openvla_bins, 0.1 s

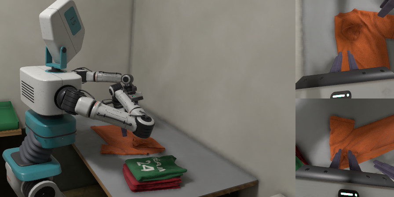R -125 182 1638, 11 87 48, -7 -47 88, 28. L -65 135 1841, 22 97 4, -84 21 -50, 22. Base. Camera 725, 8 -96 -27

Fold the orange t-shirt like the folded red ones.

127 128 126 123 116 124 61 122 127 131 129 128 129 44 128 128 128
